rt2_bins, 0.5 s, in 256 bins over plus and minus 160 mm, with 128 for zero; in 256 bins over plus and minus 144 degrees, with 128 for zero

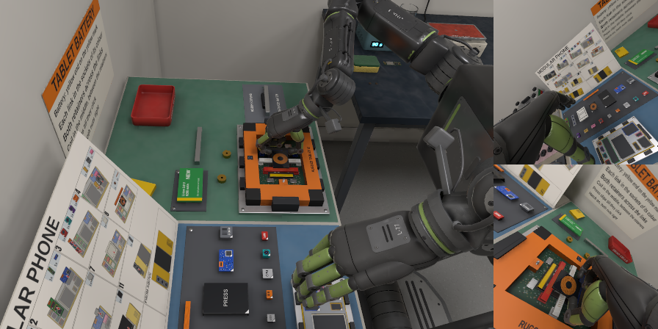R 426 -150 22, -2 0 -100, 100 0 -2, 24, tips 16 20 106, 17 74 108, 7 43 74, -10 40 66, -22 39 59. L 409 296 247, 0 0 -100, -100 0 0, 96, tips 15 12 123, 21 -106 124, 4 -106 125, -13 -107 122, -28 -104 102. Base. Camera 577 536 710, -7 -68 -73, -100 3 7

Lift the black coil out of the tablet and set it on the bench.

0 128 128 120 128 128 128 191 128 128 128 128 128 128 128 128 128 128 128 128 128 128 128 128 128 128 128 128 128 0 128 128 128 128 128 128 128 128 128 128 128 128 128 128 128 128 128 128
